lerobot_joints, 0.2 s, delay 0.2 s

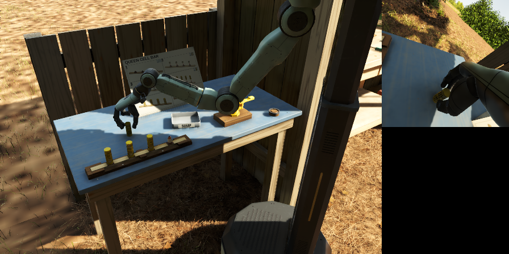R joints -12 28 83 1 -74 -2, 736 168 898, 0 0 -100, 97 24 0, 36, tips 20 28 149, 31 82 150, 8 83 150, -13 48 79. Torso joints 671. Base. Camera -4 1171 1641, 33 -78 -53, -93 -38 -2
{"j1.pos": -12.4, "j2.pos": 27.6, "j3.pos": 83.1, "j4.pos": 1.1, "j5.pos": -73.8, "j6.pos": -1.7, "grip.pos": 31, "thumb_x.pos": 20.0, "thumb_y.pos": 27.5, "thumb_z.pos": 148.7, "index_x.pos": 30.7, "index_y.pos": 82.4, "index_z.pos": 149.9, "middle_x.pos": 7.8, "middle_y.pos": 82.6, "middle_z.pos": 149.5, "ring_x.pos": -13.1, "ring_y.pos": 48.3, "ring_z.pos": 79.4, "t1.pos": 671.0, "forward.pos": 0.0, "left.pos": 0.0, "turn_left.pos": 0.0}

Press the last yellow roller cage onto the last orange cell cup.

{"j1.pos": -12.4, "j2.pos": 27.5, "j3.pos": 83.1, "j4.pos": 1.1, "j5.pos": -73.4, "j6.pos": -1.7, "grip.pos": 24, "thumb_x.pos": 19.9, "thumb_y.pos": 33.9, "thumb_z.pos": 148.8, "index_x.pos": 30.7, "index_y.pos": 78.2, "index_z.pos": 149.9, "middle_x.pos": 8.0, "middle_y.pos": 79.3, "middle_z.pos": 149.5, "ring_x.pos": -14.2, "ring_y.pos": 48.4, "ring_z.pos": 79.7, "t1.pos": 671.1, "forward.pos": 0.3, "left.pos": 0.0, "turn_left.pos": 0.0}
